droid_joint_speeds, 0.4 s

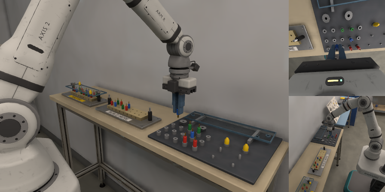R joints 5 23 108 0 48 -13, 556 -42 109, 1 0 -100, 14 -99 0, 11. Torso joints 506. Base. Camera 48 -515 373, 58 76 -29, 80 -61 -1

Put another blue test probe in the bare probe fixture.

[-0.48, 0.00, -0.02, 0.00, 0.02, 0.48, 1.00, 0.000, 0.000, 0.000, 0.000]
